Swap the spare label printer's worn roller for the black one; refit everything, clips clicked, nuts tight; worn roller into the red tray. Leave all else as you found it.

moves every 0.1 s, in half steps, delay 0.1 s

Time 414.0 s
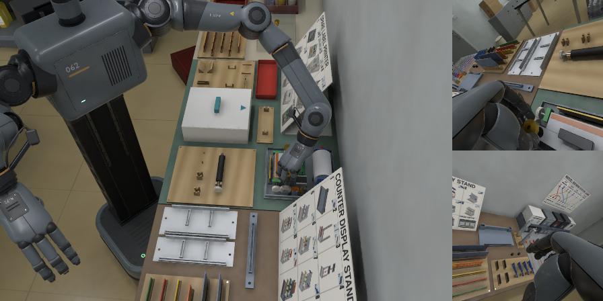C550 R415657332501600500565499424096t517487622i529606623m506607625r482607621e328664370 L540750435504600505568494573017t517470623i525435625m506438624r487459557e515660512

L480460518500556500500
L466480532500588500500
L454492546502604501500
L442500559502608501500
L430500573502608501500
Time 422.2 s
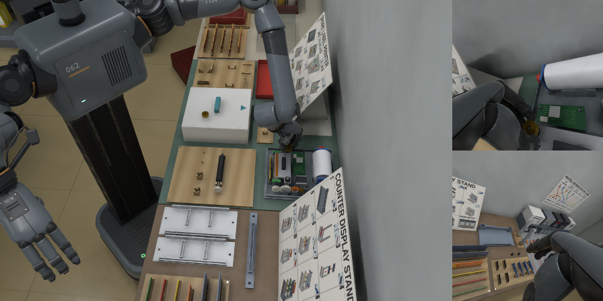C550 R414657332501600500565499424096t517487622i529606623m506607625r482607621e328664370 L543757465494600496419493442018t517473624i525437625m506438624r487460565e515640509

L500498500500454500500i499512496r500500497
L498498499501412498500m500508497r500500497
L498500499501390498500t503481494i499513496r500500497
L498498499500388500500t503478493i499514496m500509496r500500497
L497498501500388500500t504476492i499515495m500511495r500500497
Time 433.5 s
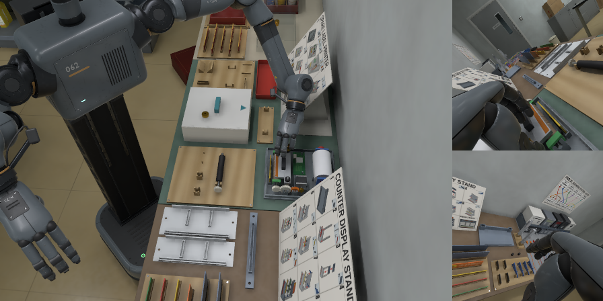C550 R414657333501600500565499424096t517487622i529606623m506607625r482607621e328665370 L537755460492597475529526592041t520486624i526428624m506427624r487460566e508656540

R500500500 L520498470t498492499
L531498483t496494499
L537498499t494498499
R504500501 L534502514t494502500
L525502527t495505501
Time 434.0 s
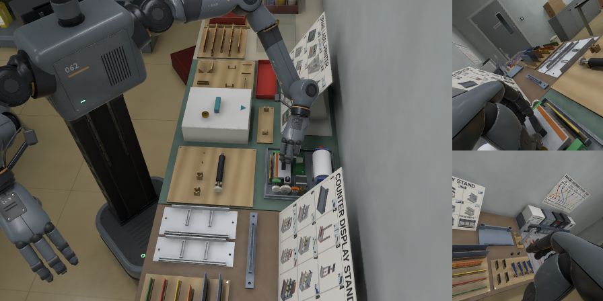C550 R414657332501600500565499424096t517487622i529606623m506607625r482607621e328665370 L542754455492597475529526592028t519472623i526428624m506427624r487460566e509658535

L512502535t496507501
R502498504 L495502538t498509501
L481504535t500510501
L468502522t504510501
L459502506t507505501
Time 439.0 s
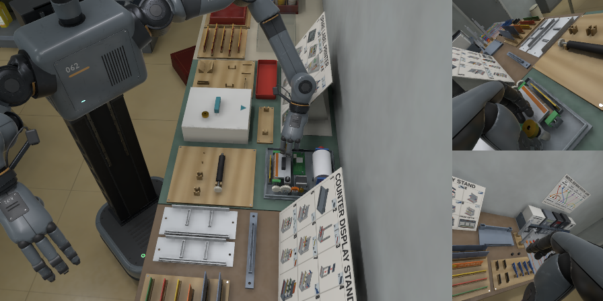C550 R414657333501600500565499424096t517487622i529606623m506607625r482607621e328665370 L543756466502600506530493595035t517479624i526428624m506427624r487460566e509649536

hold
Lt500495500i500504500m500505500
Lt500495500i500504500m500505500
Li500504500m500505500
Lt500500499i500504500m500505500
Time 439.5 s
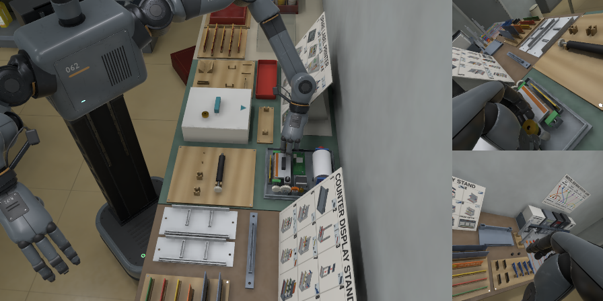C550 R414657332501600500565499424096t517487622i529606623m506607625r482607621e328665370 L543756466502600506530493595021t517472624i525434624m506435625r487460566e509649536

Lt500496499i500501500m500501500
Lt501487497i500503499m500504498r500500498
Lt502480495i500506498m500506497r500500497
Lt502479493i499508497m500508496
L498496499i499510497m500509496r500500497
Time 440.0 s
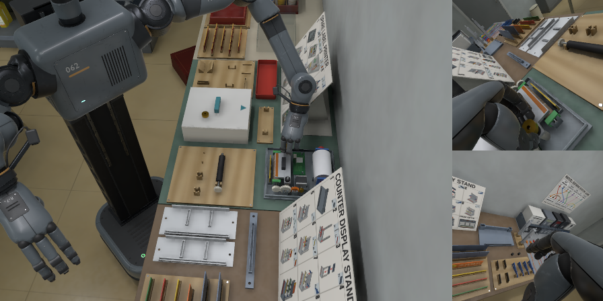C550 R415657333501600500565499424096t517487622i529606623m506607625r482607621e328665370 L543756466502600506530493595018t517470624i525434624m506436624r487460564e509649536

L498490499r500500497
Lt502481494
Lr500500497
hold
hold
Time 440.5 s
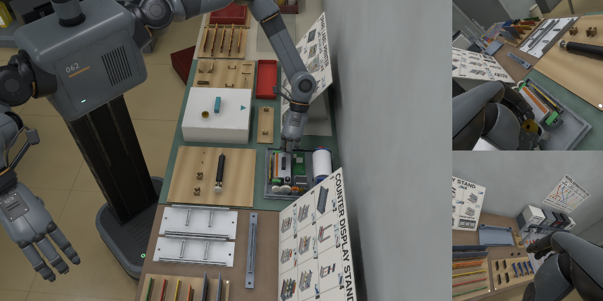C550 R415657332501600500565499424096t517487622i529606623m506607625r482607621e328665370 L543754466502600506530493595017t517469623i525435624m506436624r487460560e509649536

L500470500500502500500r500499498
L499444502500510500500
L491450513500540500500
L480472530500576500500r500499499
L473488549502600501500e509500480
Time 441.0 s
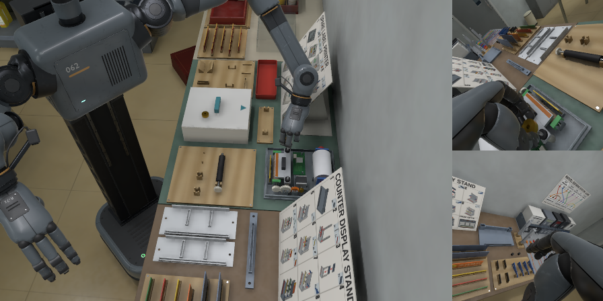C550 R414657332501600500565499424096t517487622i529606623m506607625r482607621e328665370 L541746467504600506549493587017t517469623i525435624m506436624r487459558e509645537

L464498565502610501500
L454500585501612503500
L443500604503610502500
L436498614502604501500
L434498617502594501500
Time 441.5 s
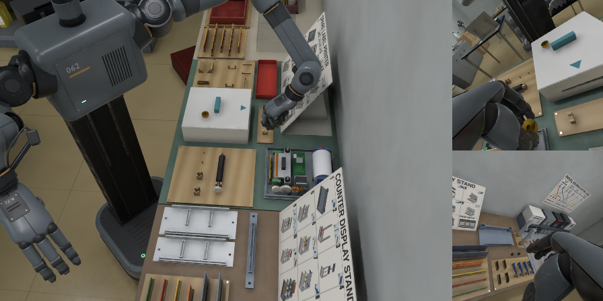C550 R415657332501600500565499424096t517487622i529606623m506607625r482607621e328665370 L530745489508600500600492506017t517469623i525435624m506436624r487458557e507641540

L432500619503586502500
L434502617503580502500
L434500617502574501500
L435502611502566501500
L450518587502548501500
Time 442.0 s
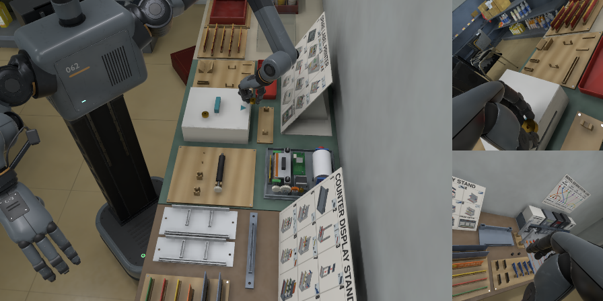C550 R415657332501600500565499424096t517487622i529606623m506607625r482607621e328665370 L512745520506600495577492436017t517469623i525435624m506436624r487458557e494630553

L468536553502530501500
L486540524502516501500
L497532508
L501518503502500501500
hold
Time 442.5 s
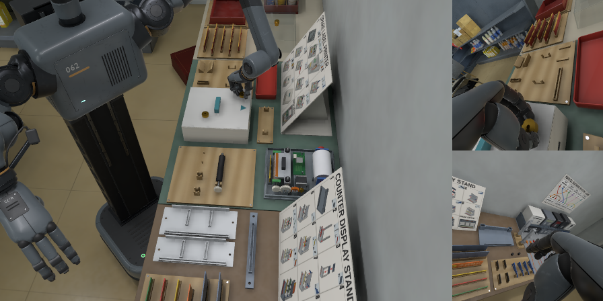C550 R415657332501600500565499424096t517487622i529606623m506607625r482607621e328665370 L506752530505600495562493422017t517470623i525435624m506437624r487458557e495631553

hold
hold
L500504500t501485496i500506499m500506498
Lt500495499i500502500m500502500
L500502500t500501500i500499500m500499500
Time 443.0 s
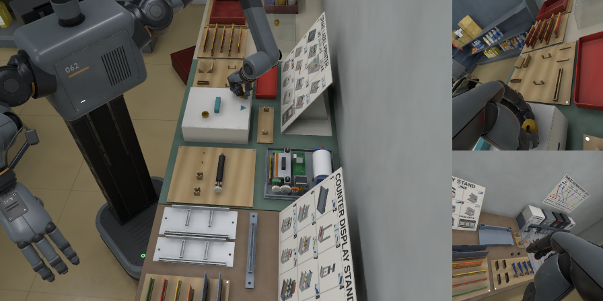C550 R414657332501600500565499424096t517487622i529606623m506607625r482607621e328665370 L506752530505600495562493422017t517470624i525435624m506437624r487458557e495632552

Lt500501500m500499500
Lt500501500i500498500m500498500
Lt500501500i500497500m500497500
Lt501506500i501493501m500493500r500501501
L499498502t501507500i501491501m500492501r500501505
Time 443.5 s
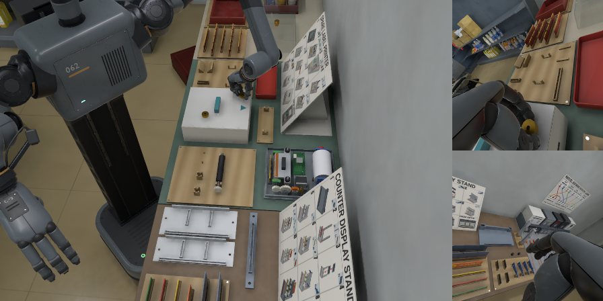C550 R414657332501600500565499424096t517487622i529606623m506607625r482607621e328665370 L506752529505600495562493422023t516473624i525434624m506434624r487458557e495632552

L499478502t500504500i501490501m500493501r500501505
L502458494500502500500i501492500m500498500r500501506
L513454467500516500500i500499500r500501505
L524464437500532500500i500504500m500501500
L537482411502544501500m500501500r500500502
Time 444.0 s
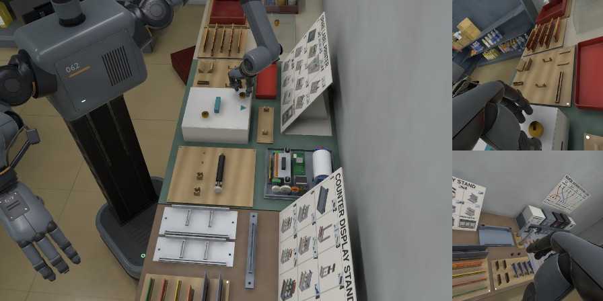C550 R414657333501600500565499424096t517487622i529606623m506607625r482607621e328665370 L508744525504600494556493417036t517478624i526424624m506427624r487460565e494629553

L544494394502552501500i500503500r500500501
L546502388502558501500e559540436
L545502390502560501500i500501500
L546498388503566499500
L544500391503570499500
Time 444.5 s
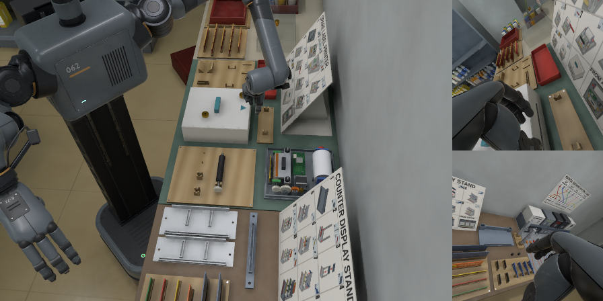C550 R415657332501600500565499424096t517487622i529606623m506607625r482607621e328665370 L520743497500600495508495400033t517478624i526428624m506428625r487460566e508639536

L544500391501576498500
L545502390501584498500
L541502395501590498500
L539500401501594498500
L535500415499598497500e504492476
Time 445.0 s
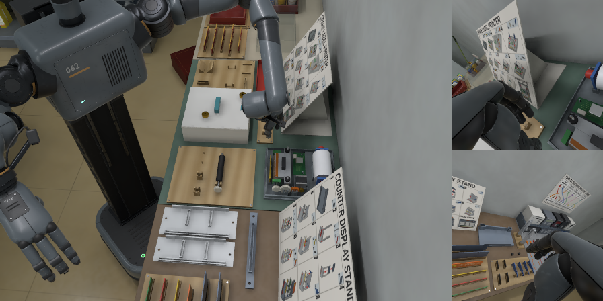C550 R415657332501600500565499424096t517487622i529606623m506607625r482607621e328665370 L531743468498600498436497423033t517478624i526428624m506428625r487460566e514644520

L528500427499602497500e499484497
L523502443499600497500e495484514
L517506458499594497500
L512522476498568499500
L505536493498534499500
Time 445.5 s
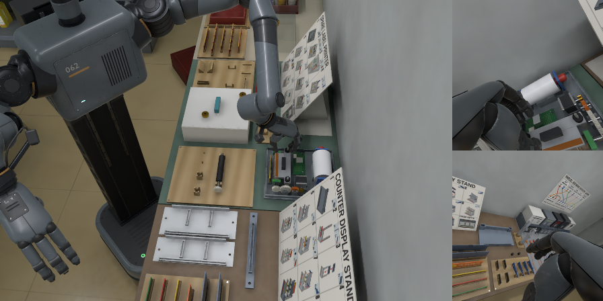C550 R414657332501600500565499424096t517487622i529606623m506607625r482607621e328665370 L538743451500600501400500501033t517478624i526428624m506428625r487460566e513641522

L500530500497512501500
hold
hold
hold
hold
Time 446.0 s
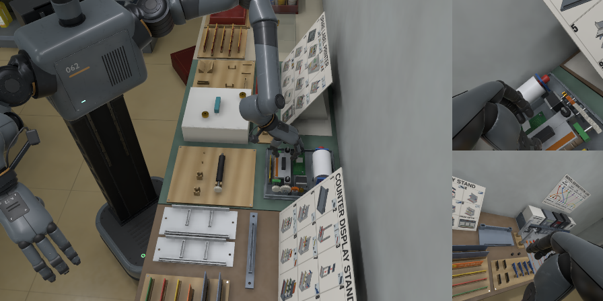C550 R414657332501600500565499424096t517487622i529606623m506607625r482607621e328665370 L538748450500600500401500510033t517478624i526428624m506428625r487460566e514643522

hold
hold
L502500501
hold
hold
hold
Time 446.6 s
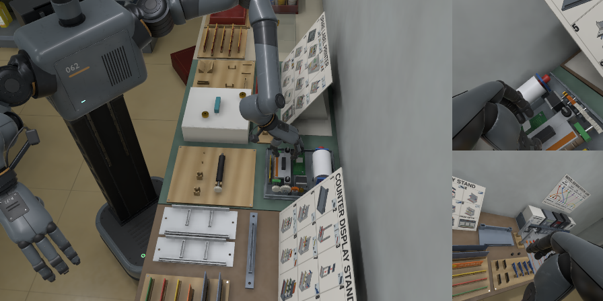C550 R414657332501600500565499424096t517487622i529606623m506607625r482607621e328665370 L538748450500600500401500510033t517478624i526428624m506428625r487460566e514643522

L498524499t500497499m500501500
L495546497501500498500t501491498i500503499m500504499r500500499
L497548498t500498500i500501500m500501500r500500501
L498536499t501493499i500503500m500503499r500500499
L499520502t500503501i500500501m500500501r500500501
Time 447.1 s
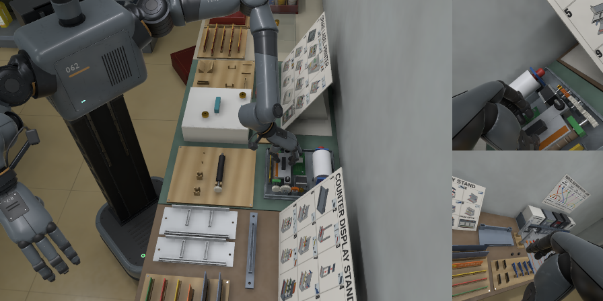C550 R415657332501600500565499424096t517487622i529606623m506607625r482607621e328665370 L538757450500600500400500510026t517473623i526430624m506430624r487460566e515648518

hold
hold
hold
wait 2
Lt500495500i499506500m500506500
L500500500
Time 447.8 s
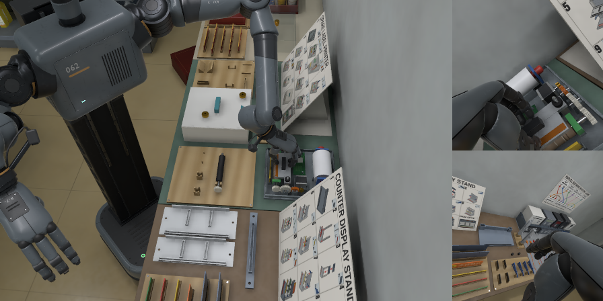C550 R414657332501600500565499424096t517487622i529606623m506607625r482607621e328665370 L537758450500600500401500510026t517475624i525431625m506432625r487460567e515648517

Lt500495500i499506500m500506500
Lt500496500i499506500m500506500
Lt500496500i499506500m500506500
Lt500496500i499507500m500506500
Lt500495500i500501499m500501499
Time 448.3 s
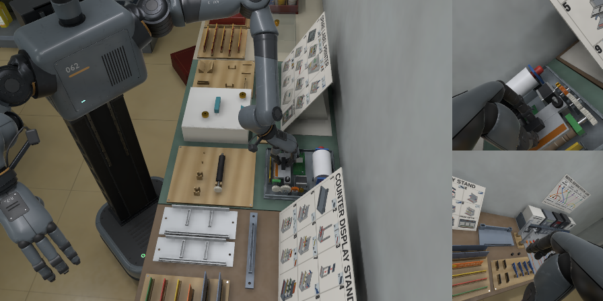C550 R415657332501600500565499424096t517487622i529606623m506607625r482607621e328665370 L538758450500600500400500510011t517468624i525440626m506440626r487460567e515648517

Lt500496499i500504498m500504498
Lt501489496i499507497m500507496r500500498
Lt502483493i499512496m500511495r500500497
L498494499t502482493i499513496m500512495r500500497
L497484501i499512496r500500497
L497472501m500511495r500500497
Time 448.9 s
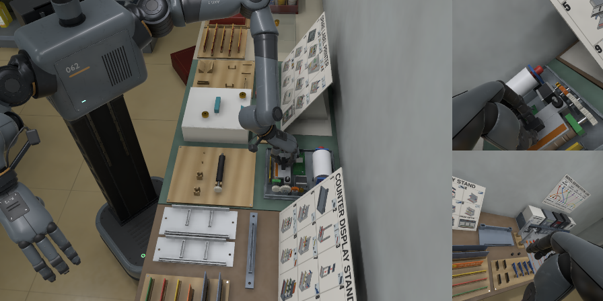C550 R415657332501600500565499424096t517487622i529606623m506607625r482607621e328665370 L538758450500600500400500510008t517466623i525441625m506441625r487460564e515648518

L497464501r500500497
L498460499r500500497
L497456498
L496454502500490500500r500499497
L494454508500472500500
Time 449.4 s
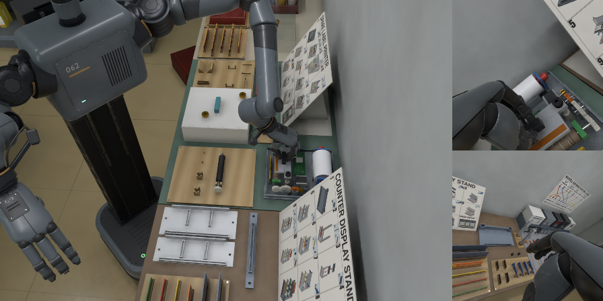C550 R415657332501600500565499424096t517487622i529606623m506607625r482607621e328665370 L537748450500600500400500509008t517466623i525441625m506441625r487460560e514643522

L489464516500446500500
L479484527500416500500m500510496r500499499e508508467
L468496539500398500500e510516458
L459500549500392500500e507520469
L448500564502392501500e503520485
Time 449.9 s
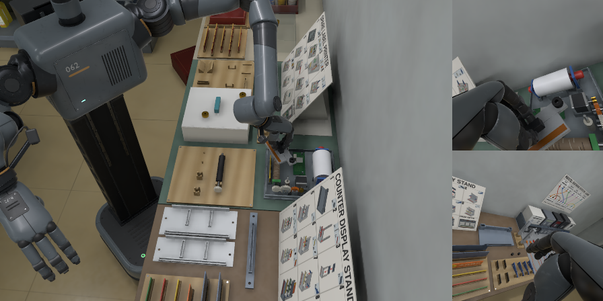C550 R415657332501600500565499424096t517487622i529606623m506607625r482607621e328665370 L532742457500600499417500445008t517466623i525441625m506441625r487458557e515644516

L438500579503392499500
L430500590503394499500
L425498594500400500500
L422500599500406500500
L422500599502414501500
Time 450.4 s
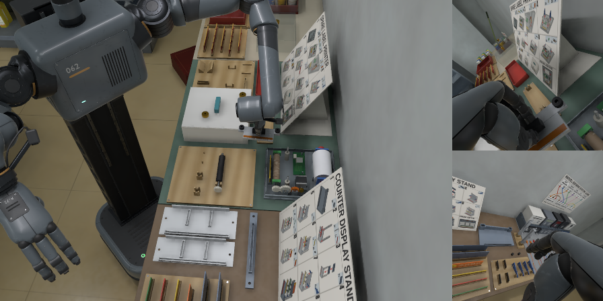C550 R415657332501600500565499424096t517487622i529606623m506607625r482607621e328665370 L514742479501600499497499400008t517467623i525441625m506442625r487458557e513645527

L421500601502418501500
L422500599502424501500
L434510585502438501500
L457530555499460502500
L478540528499478502500
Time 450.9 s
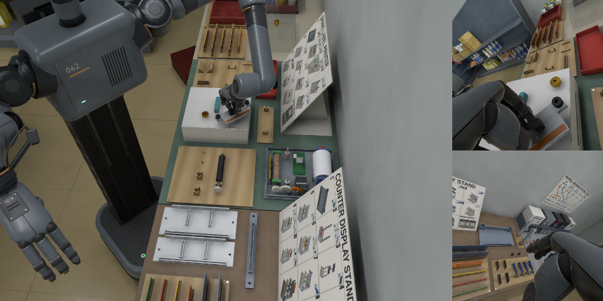C550 R414657333501600500565499424096t517487622i529606623m506607625r482607621e328665370 L495744503501600500558500419008t517466623i525441625m506442625r487458557e504639544

L493534510
L499522502
hold
hold
L500506500
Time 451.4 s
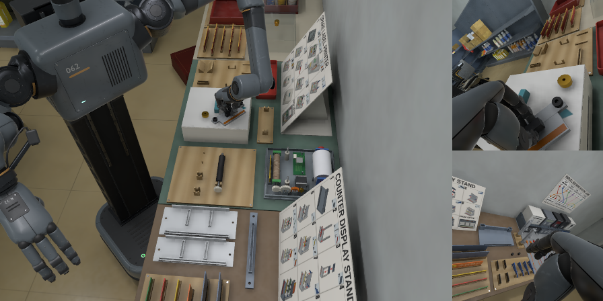C550 R414657332501600500565499424096t517487622i529606623m506607625r482607621e328665370 L494750505500600500563500423008t517467623i525442625m506442625r487458557e505641543

hold
Lt501490497i500505498m500504498
L500502500t500501500i500501500m500501500
Li500499500m500499500
Lt500501500i500498500m500498500
Lt500501500i500498500m500498500
Lt500502500i500497500m500497500
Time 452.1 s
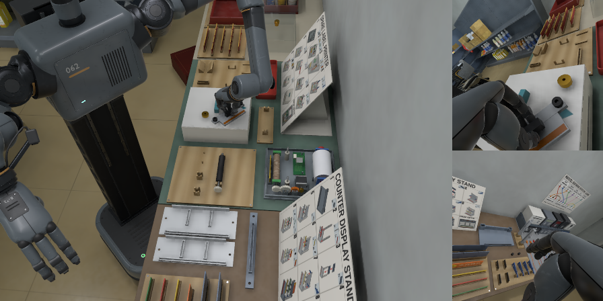C550 R414657333501600500565499424096t517487622i529606623m506607625r482607621e328665370 L494750505500600500563500423013t517469623i525440625m506440625r487458557e505641543

Lt500509500i501491500m500491500r500501503
L500498500t500508500r500501505
L500490500t500504500r500502506
L500478500r500501506
L500468500
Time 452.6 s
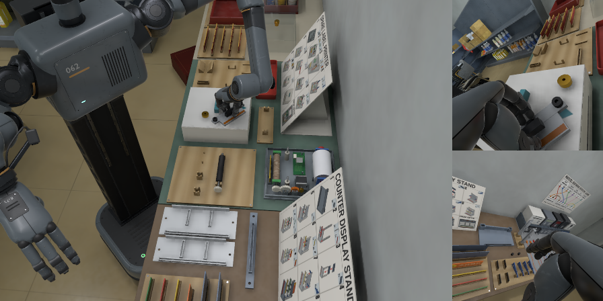C550 R414657332501600500565499424096t517487622i529606623m506607625r482607621e328665370 L494748505500600500563500422029t517477623i526431625m506431625r487460563e504640544

L500464500r500500503
L498472499
hold
hold
hold
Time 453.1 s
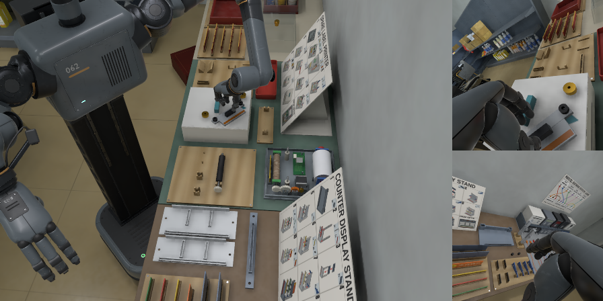C550 R414657332501600500565499424096t517487622i529606623m506607625r482607621e328665370 L494742505500600500563500422029t517476623i526430625m506431625r487460567e502637546

Lt500501500i500498500m500500499
Lt500509502i501489502m500508495
Lt499522502i502477502m500519479
Lt500531499i503471499m500524462
Lt500527497i502477497m500515460
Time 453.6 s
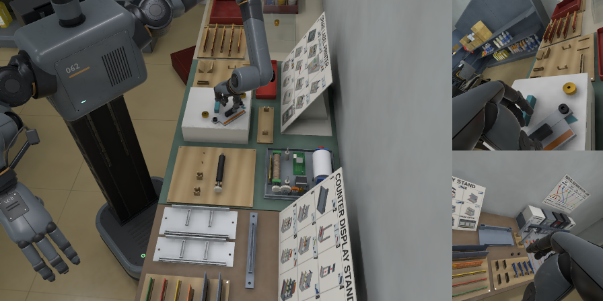C550 R414657332501600500565499424096t517487622i529606623m506607625r482607621e328665370 L494742505500600500563500422045t516491626i527413627m506446610r487460567e502637546

Li501487497m500505477
Lm500502491
Lm500500495
Lm500500496
hold
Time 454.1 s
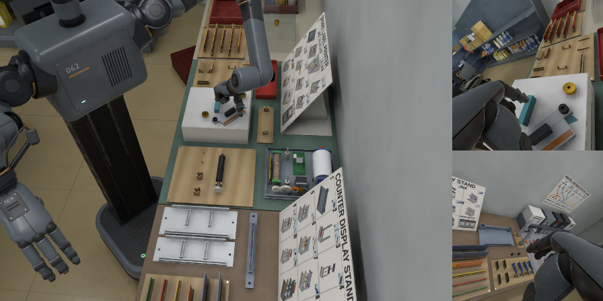C550 R414657332501600500565499424096t517487622i529606623m506607625r482607621e328665370 L494742505500600500563500422070t517512622i529395624m506456576r487460567e502637546

L506500487501502498500t500489501i499505501
L518500464503508495500t500484500i499511501
L533500435504514491500t500484497i499511501e538528446
L543500410505518486500t500487489i499512496
L550502393506522485500t500487486i499512491
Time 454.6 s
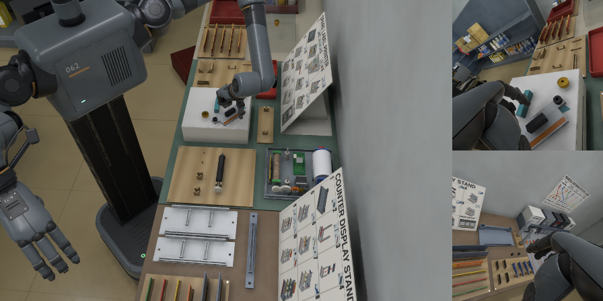C550 R414657333501600500565499424096t517487622i529606623m506607625r482607621e328664370 L499742496505600502557499418047t517495621i528407625m506456575r487460567e509642536

L550502389506522485500t500489489i499512486
L551500387506522485500t500489494i499511488
L553500388507524483500t500490498i499510493
L553502388505524482500t500489499i499510497
L552502390504522483500i499511500e503520390
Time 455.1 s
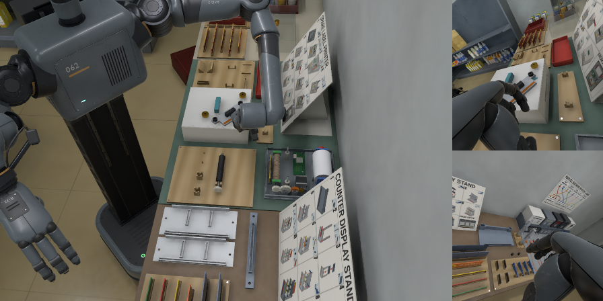C550 R414657332501600500565499424096t517487622i529606623m506607625r482607621e328664370 L513742466520598505539497408019t517477608i526427609m506456575r487460567e516653509

L552502390504524483500t501503500i500501500
L551502392504524483500t501500499i500503498m500500498r500499498
L544516409505520486500t500503500i500503500m500499500r500499500
L530542438502514490500t500498500m500500501r500500501
L517562468500508493500t499500500i500500501m500500501
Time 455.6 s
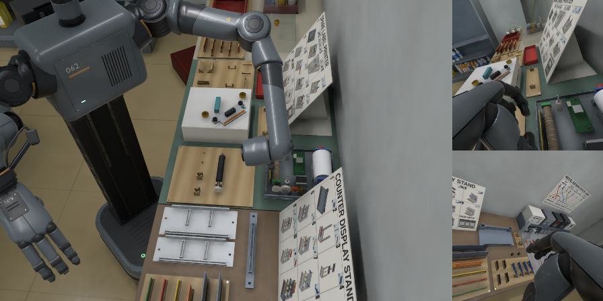C550 R414657332501600500565499424096t517487622i529606623m506607625r482607621e328665370 L526745438533594505520498402012t518474607i526435609m506456574r487459566e512659483

L508566491t501494499i500504498m500500498r500500499
L503550502t500499500i500501500m500500499r500500499
L499524504t500499500i500502500
Lt500496498i499505498m500500499r500500498
Lt499500500i500501500m500500501r500500501
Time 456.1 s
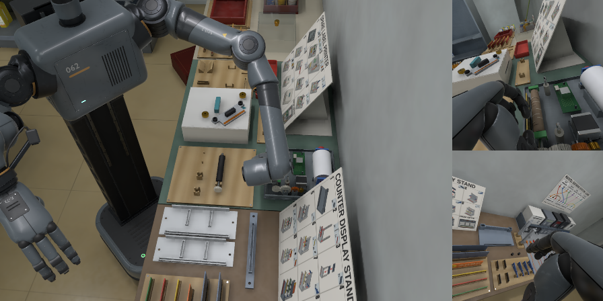C550 R415657332501600500565499424096t517487622i529606623m506607625r482607621e328665370 L528757436535594504518498402008t518472607i525438609m506456574r487460566e510665479

Lt500500501i500498501
L500514500
L499536502
L499548502
L499542502
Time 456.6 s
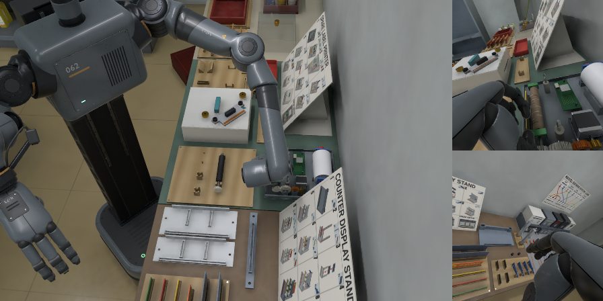C550 R414657332501600500565499424096t517487622i529606623m506607625r482607621e328665370 L527762436535594504518498402007t517471608i525437609m506456575r487460567e508669478

L498528499
hold
L502504501
hold
Lt500502501
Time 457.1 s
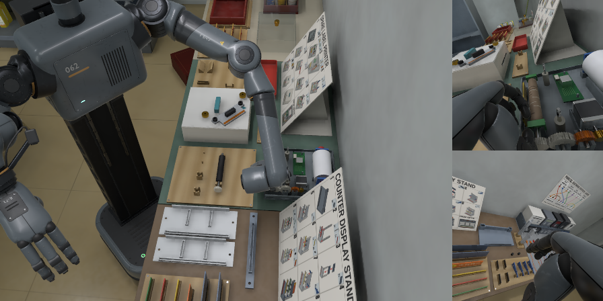C550 R414657333501600500565499424096t517487622i529606623m506607625r482607621e328665370 L527766436535593504518497402007t517470607i525437609m506456575r487460567e507671477

L502502501502500501500t500499501i500502500
Lt500496501i500505500
hold
L504502501500500500500i500505500
Lt500498500i499505500
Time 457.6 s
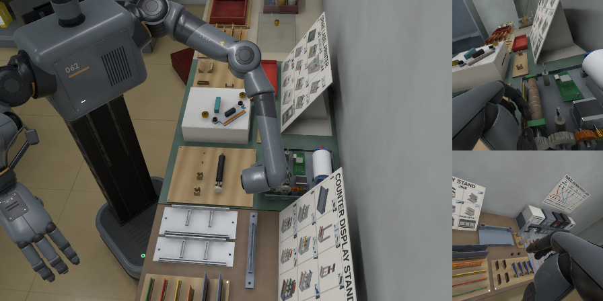C550 R414657332501600500565499424096t517487622i529606623m506607625r482607621e328665370 L527767436535594504518498402001t517466607i525441609m506456575r487460567e507671477

Lt500498500i500501500
Lt501498498i500503498m500500499r500500499
Lt502493496i500508495m500500497r500500497
Lt502488493i499513492
L500498500t502490495i499511494m500500497r500500497
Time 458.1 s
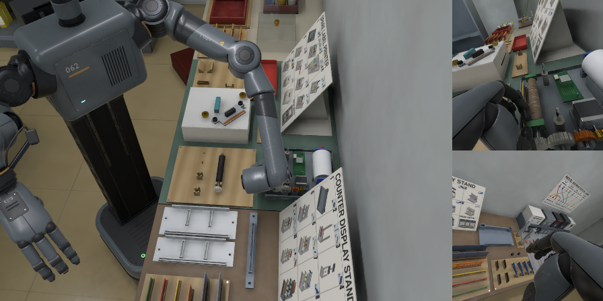C550 R414657332501600500565499424096t517487622i529606623m506607625r482607621e328665370 L527767436535594504518498402000t517465607i525444608m506456573r487460565e507671477

L500494500i499510494m500500497r500500497
L500492500t502495498i500506497m500500497r500500497
L500492500t502496498i500504497m500500497r500500497
L500492500m500500497r500500497
L500490500t501496498m500500497
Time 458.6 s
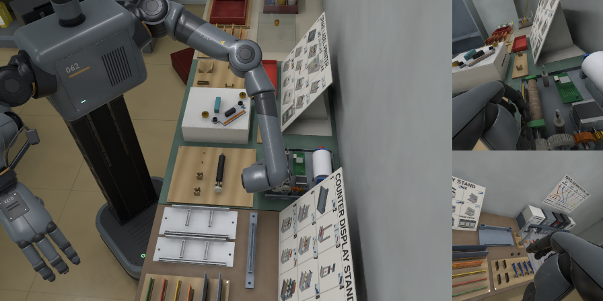C550 R414657332501600500565499424096t517487622i529606623m506607625r482607621e328665370 L527765436535594504518498402000t517465607i525444608m506456568r487460560e507670477

L500482500t501494498i500506497m500500497r500499498
L500474500
L500480500m500499498r500499498
hold
hold
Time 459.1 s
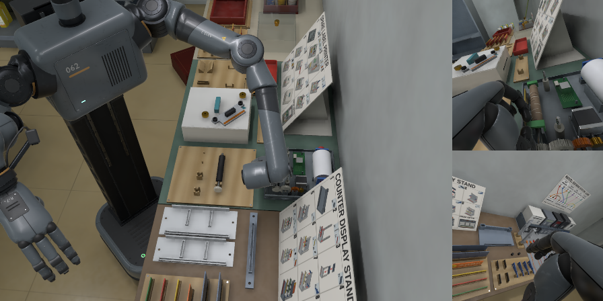C550 R414657332501600500565499424096t517487622i529606623m506607625r482607621e328665370 L527761436535594504518498402000t517465607i525444608m506455564r487458557e509668478

hold
L500474500t501495498i499506497r500499500
L499448502500498500500t501496499i499505498
L498434506500484500500
L494438513500466500500
